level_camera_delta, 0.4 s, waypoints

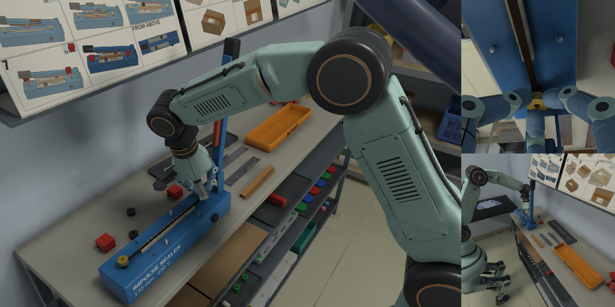R -60 559 651, 21 96 20, -27 -14 95, 12, tips 0 -15 145, 12 7 145, -13 4 144. Base. Camera 1489, 1 57 82, 100 -1 0

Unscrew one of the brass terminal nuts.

R501501499499410501488t500512494i484489490m517496493 B500500500
